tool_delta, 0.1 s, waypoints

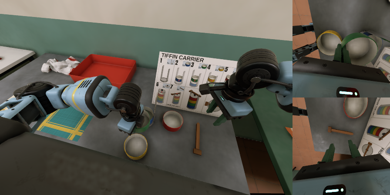R 249 364 214, 0 100 -1, -11 1 99, 44. L -54 462 211, -1 100 0, 41 0 91, 3. Base. Head 14 50. Camera 564, 0 77 64, 100 0 0

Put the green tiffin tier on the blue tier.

R500500500500500501500 L496521503499500500497 B500500500 E500500
